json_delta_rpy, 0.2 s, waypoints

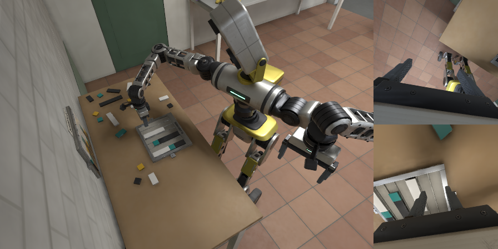R 357 -407 64, 0 1 -100, -32 -95 -1, 46. L 301 349 377, 0 0 -100, 0 -100 0, 110. Base. Camera 757 368 975, -44 -48 -75, -69 72 -5

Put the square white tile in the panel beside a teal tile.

{"right": {"position": {"x": -17.8, "y": -61.0, "z": 0.6}, "rotation": {"roll": -0.1, "pitch": 0.3, "yaw": 0.8}}, "left": {"position": {"x": 0.4, "y": -0.3, "z": -0.5}}, "base": {"forward": 0.1, "left": 0.0, "turn_left": 0.0}}
